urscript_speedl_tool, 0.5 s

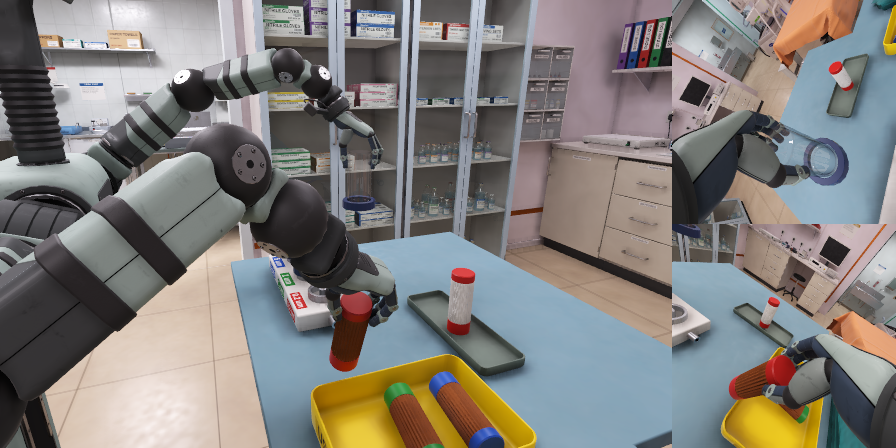R 21 261 446, -12 93 35, 93 -2 37, 31, tips 13 18 104, 18 62 105, 2 61 106, -10 56 102. L 51 147 893, 0 100 1, -99 0 15, 48, tips 14 -10 104, 18 -70 105, 4 -70 105, -11 -64 102. Base. Camera 438, 0 31 95, 100 1 0

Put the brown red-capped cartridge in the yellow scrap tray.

speedl(in_tool([-0.078, -0.017, -0.024, -0.01, 0.07, 0.07]), a=5) # right
rq_move(203) # right
set_thumb([0.000, 0.000, 0.000]) # right
set_index([0.000, 0.000, 0.000]) # right
set_middle([0.000, 0.000, 0.000]) # right
set_ring([0.000, 0.000, 0.000]) # right
speedl(in_tool([0.000, 0.000, 0.000, 0.00, 0.00, 0.00]), a=5) # left
rq_move(152) # left
set_thumb([0.000, 0.000, 0.000]) # left
set_index([0.000, 0.000, 0.000]) # left
set_middle([0.000, 0.000, 0.000]) # left
set_ring([0.000, 0.000, 0.000]) # left
set_base([0.000, 0.000, 0.000])
